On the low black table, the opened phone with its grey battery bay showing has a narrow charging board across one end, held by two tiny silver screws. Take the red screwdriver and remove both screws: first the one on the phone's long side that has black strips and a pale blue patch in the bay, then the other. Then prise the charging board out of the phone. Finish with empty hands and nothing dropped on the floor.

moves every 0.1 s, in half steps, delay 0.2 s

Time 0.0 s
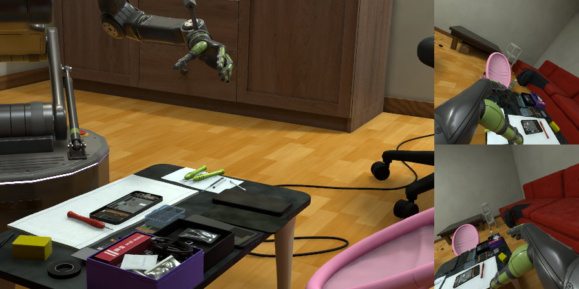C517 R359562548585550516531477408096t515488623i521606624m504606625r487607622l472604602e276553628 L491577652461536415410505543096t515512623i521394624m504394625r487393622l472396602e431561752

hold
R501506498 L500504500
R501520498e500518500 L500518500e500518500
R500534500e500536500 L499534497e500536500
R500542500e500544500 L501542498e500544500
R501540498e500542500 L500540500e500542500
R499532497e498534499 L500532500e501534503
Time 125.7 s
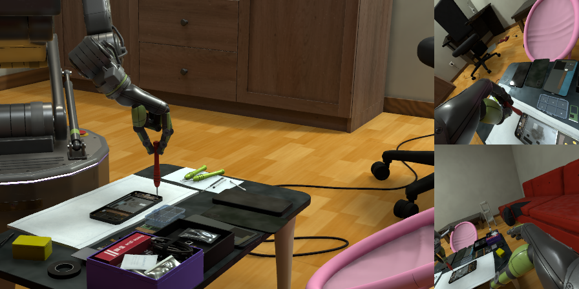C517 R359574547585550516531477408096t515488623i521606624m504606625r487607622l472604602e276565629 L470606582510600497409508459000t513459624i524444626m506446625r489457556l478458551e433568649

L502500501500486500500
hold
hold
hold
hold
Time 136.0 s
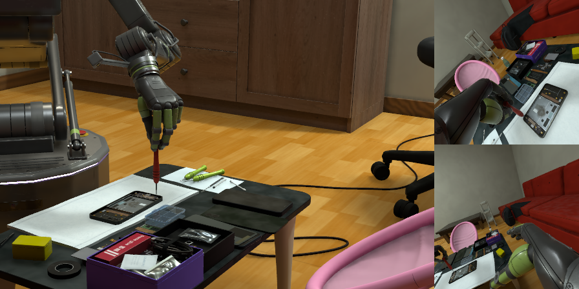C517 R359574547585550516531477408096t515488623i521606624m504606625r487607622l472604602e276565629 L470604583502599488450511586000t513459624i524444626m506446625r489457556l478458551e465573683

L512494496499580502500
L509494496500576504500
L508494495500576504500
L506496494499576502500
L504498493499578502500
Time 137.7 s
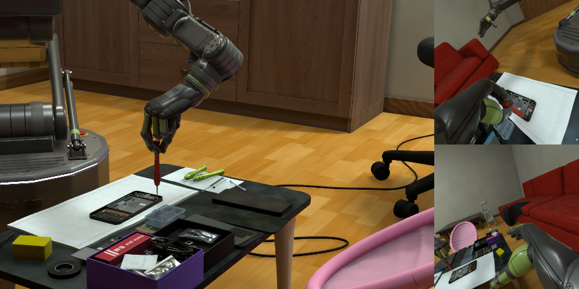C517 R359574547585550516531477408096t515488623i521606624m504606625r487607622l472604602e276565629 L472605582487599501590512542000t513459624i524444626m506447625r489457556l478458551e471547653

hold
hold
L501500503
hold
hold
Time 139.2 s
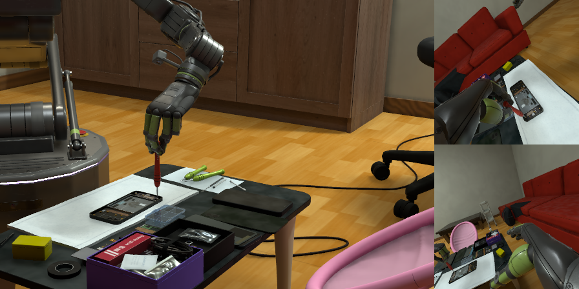C517 R359574547585550516531477408096t515488623i521606624m504606625r487607622l472604602e276565629 L472606583490599493548511587000t513459624i524444626m506447625r489457556l478458551e479556678

L498500503499446502500
L496502502500446500500
L496500502500448500500
L494500501498446499500
L496500500499446497500
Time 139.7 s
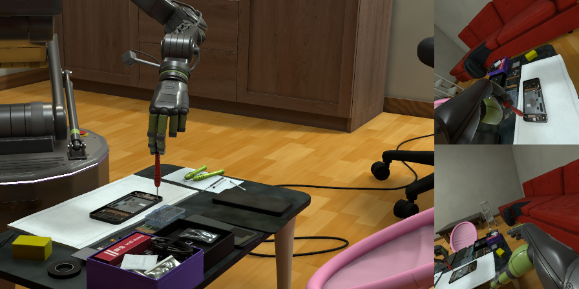C517 R359573547585550516531477408096t515488623i521606624m504606625r487607622l472604602e276565629 L472606583494599488500512599000t513459624i524444626m506447625r489457556l478458551e481559688

L496500500501446498500
L497500501500446500500
L497500501500446500500
L496500500501446498500
L497500498501446498500
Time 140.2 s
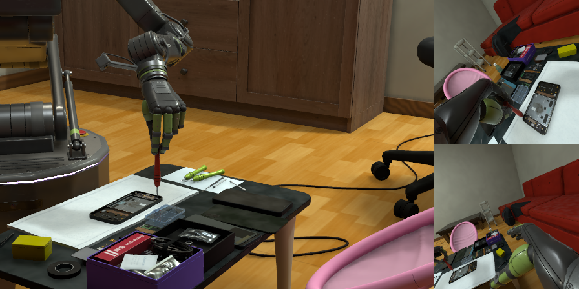C517 R359574547585550516531477408096t515488623i521606624m504606625r487607622l472604602e276565629 L471606583501599486452512587000t513459624i524444626m506447625r489457556l478458551e472568687

L497500498501446498500
L497498498501446498500
L495498497503446499500
L497498498502446501500
L497498498500448500500
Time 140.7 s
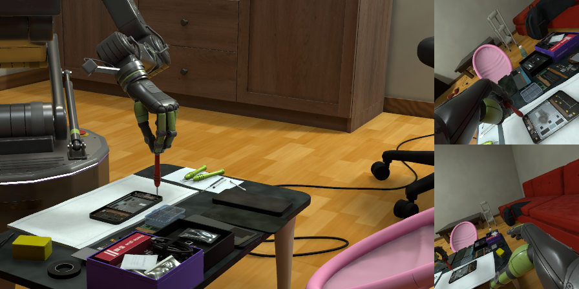C517 R359574547585550516531477408096t515488623i521606624m504606625r487607622l472604602e276565629 L471606583507599488415513552000t513459624i524444626m506447625r489457556l478458551e458576678

L497498498501448498500e460492447
L497498498501446498500
L498498499500446500500
L498498499500448500500
L498498499500448500500
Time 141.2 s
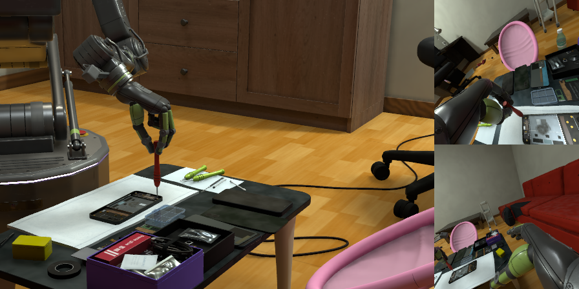C517 R359574547585550516531477408096t515488623i521606624m504606625r487607622l472604602e276565629 L470606582512599493401512504000t513459624i524444626m506447625r489457556l478458551e446575664

L499498497500448500500
L501498498500448500500
L501498498500446500500
L501498498500448500500
L501498498503460499500
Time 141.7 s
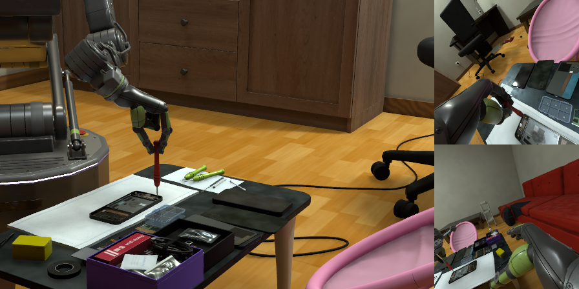C517 R359574547585550516531477408096t515488623i521606624m504606625r487607622l472604602e276565629 L470606582513599500411512455000t513459624i524444626m506447625r489457556l478458551e436568649

L503500499500474500500
L502500501500486500500
hold
hold
hold
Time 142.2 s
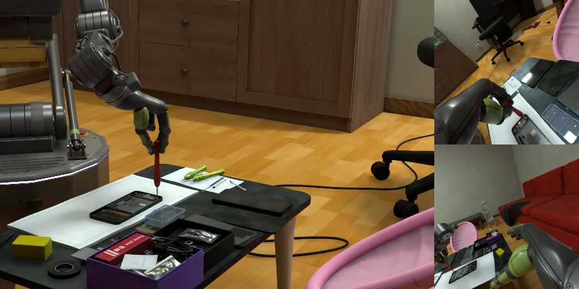C517 R359574547585550516531477408096t515488623i521606624m504606625r487607622l472604602e276565629 L470606582513599505427513432000t513459624i524444626m506447625r489457556l478458551e433556638

L500492500
L499488502499504502500
L499486502500522500500
L498488503501542498500
L500492504500564500500e532568570
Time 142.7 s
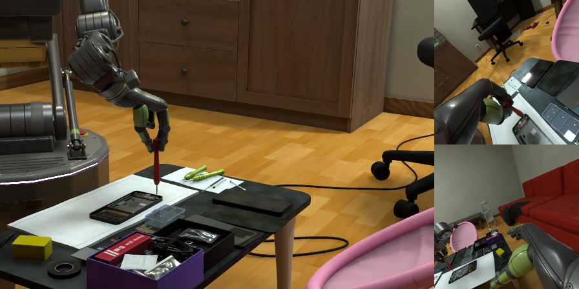C517 R359574547585550516531477408096t515488623i521606624m504606625r487607622l472604602e276565629 L470605582512599504425512435000t513459624i524444626m506447625r489457556l478458551e433556638

L501496506500582500500e547568586
L501498506500590500500
L501498503500590500500
L502498504500590500500
L504498505499590502500e577510588
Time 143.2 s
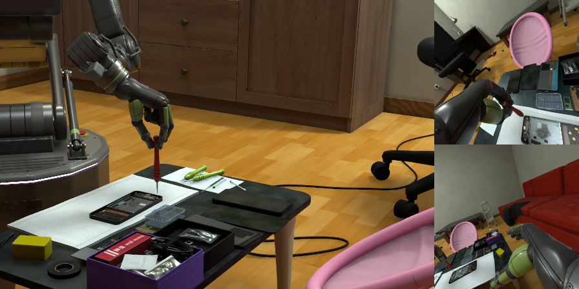C517 R359574547585550516531477408096t515488623i521606624m504606625r487607622l472604602e276565629 L470603582513599495401513499000t513459624i524444626m506447625r489457556l478458551e442573657

L505498503499590502500
L507498504499590502500
L508498503498590503500
L509498501498590503500e585446556
L509496501499586502500e581436537
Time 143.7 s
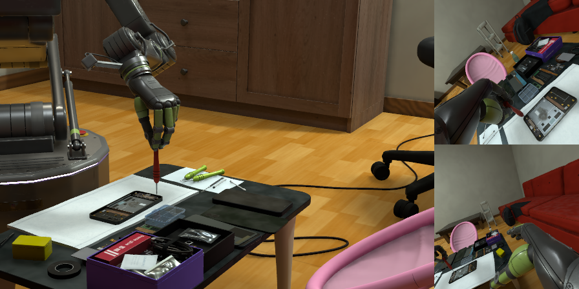C517 R359574547585550516531477408096t515488623i521606624m504606625r487607622l472604602e276565629 L470604583505599488435513575000t513459624i524444626m506447625r489457556l478458551e462574680

L512494500499584502500e568436517
L511496497498578503500
L510494495498572503500
L509494494499572502500
L506494494499572502500
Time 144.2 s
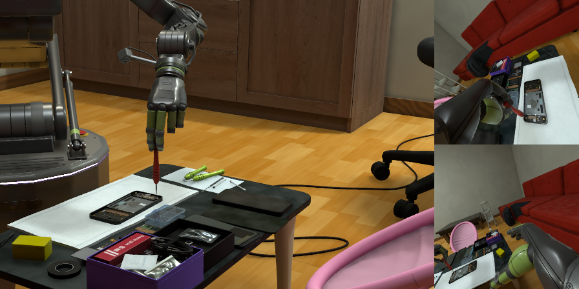C517 R359574547585550516531477408096t515488623i521606624m504606625r487607622l472604602e276565629 L471604583494599488508512599000t513459624i524444626m506447625r489457556l478458551e481559688

L503496495500574504500
L503500495499578502500
L500500496497580501500
L500500496500568500500
L500502496500554500500
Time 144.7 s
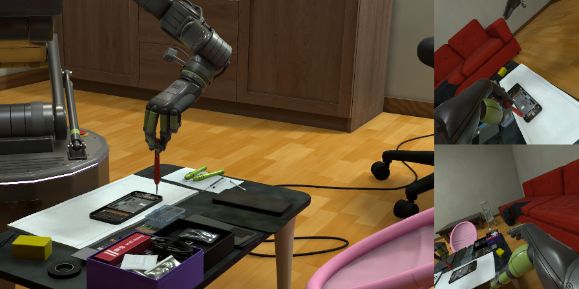C517 R359574547585550516531477408096t515488623i521606624m504606625r487607622l472604602e276565629 L472605582487599495571513569000t513459624i524444626m506447625r489457556l478458551e479554673

L501502498500534500500
hold
L502498501499502497500
hold
hold
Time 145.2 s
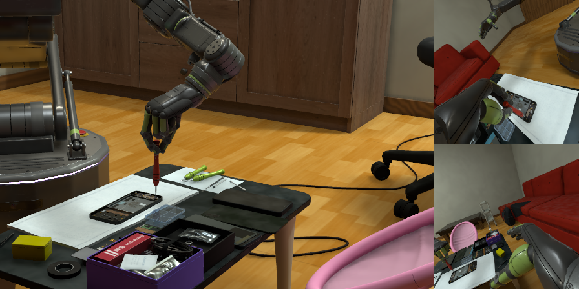C517 R359574547585550516531477408096t515488623i521606624m504606625r487607622l472604602e276565629 L472605582485599499590514541000t513459624i524444626m506447625r489457556l478458551e471546654

L502498501
L503498502
L503498502
hold
hold
hold
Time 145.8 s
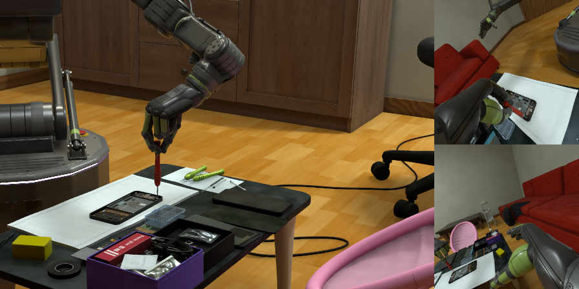C517 R359574547585550516531477408096t515488623i521606624m504606625r487607622l472604602e276565629 L473605582486599499590513541000t513459624i524444626m506447625r489457556l478458551e471546654

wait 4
L497496501
hold
hold
L499498502
hold
hold
hold
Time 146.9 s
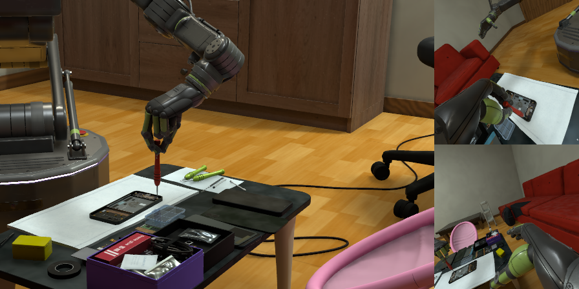C517 R359574547585550516531477408096t515488623i521606624m504606625r487607622l472604602e276565629 L472605582486599499590513542000t513459624i524444626m506447625r489457556l478458551e472546654

L501498503
L501500503
L499502502
L498502499
L500500500
hold
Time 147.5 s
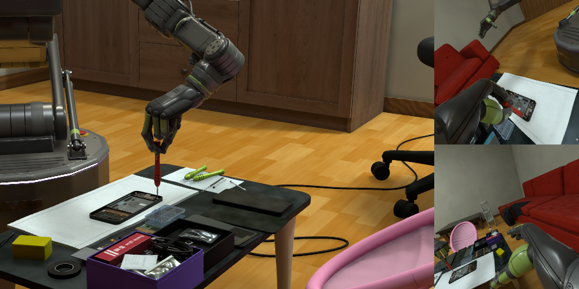C517 R359574547585550516531477408096t515488623i521606624m504606625r487607622l472604602e276565629 L472606582486599499590513541000t513459624i524444626m506447625r489457556l478458551e472547654

hold
L498500503500488500500
L497500505498474499500
L498500506498460499500
L500500504498450499500e533526580
L498500503497448501500
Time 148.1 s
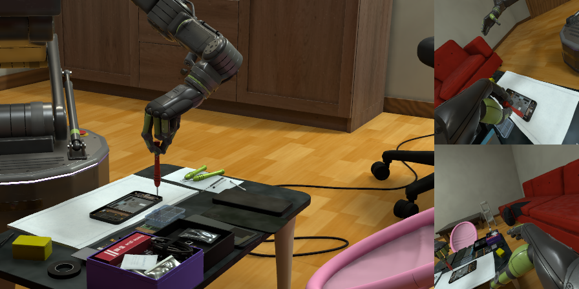C517 R359574547585550516531477408096t515488623i521606624m504606625r487607622l472604602e276565629 L472606582486599498586513550000t513459624i524444626m506447625r489457556l478458551e474550660

L497500505499446502500
L498500503500446500500
L498500503500446500500
L496500502500446500500
L496500502498446499500
